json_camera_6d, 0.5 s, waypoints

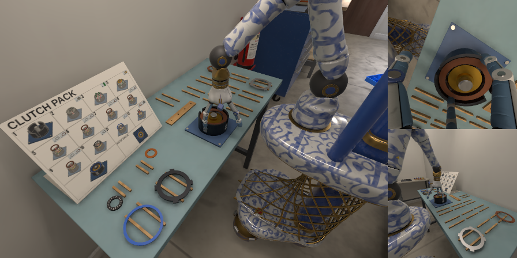R 107 -47 824, 8 75 66, -82 -33 47, 134, tips 0 -88 143, 61 31 150, -61 30 150. Base. Camera 604, 0 -72 -69
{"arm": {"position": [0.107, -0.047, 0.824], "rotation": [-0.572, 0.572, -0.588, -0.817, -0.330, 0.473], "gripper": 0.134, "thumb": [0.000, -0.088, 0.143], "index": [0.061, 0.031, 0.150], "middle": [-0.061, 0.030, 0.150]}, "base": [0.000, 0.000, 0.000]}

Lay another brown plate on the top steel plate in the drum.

{"arm": {"position": [0.107, -0.052, 0.820], "rotation": [-0.572, 0.571, -0.589, -0.817, -0.331, 0.473], "gripper": 0.141, "thumb": [0.000, -0.091, 0.142], "index": [0.065, 0.033, 0.150], "middle": [-0.064, 0.033, 0.150]}, "base": [0.000, 0.000, 0.000]}
